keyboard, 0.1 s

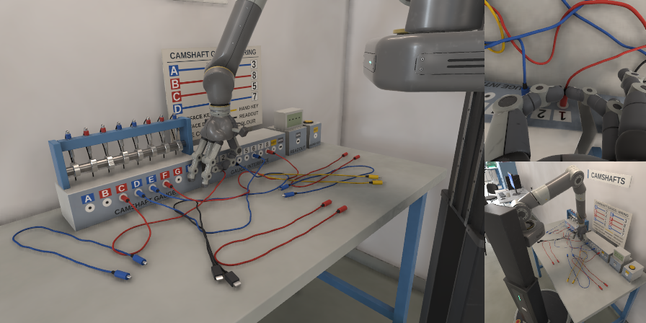R -76 352 952, -3 100 3, -69 0 -73, 2, tips 0 -15 158, 30 96 176, 0 11 161, -30 96 176. Base. Camera 1255, -1 33 95, 100 4 0

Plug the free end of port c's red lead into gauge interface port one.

> z3 thumb 0 -2 1 middle 0 1 0
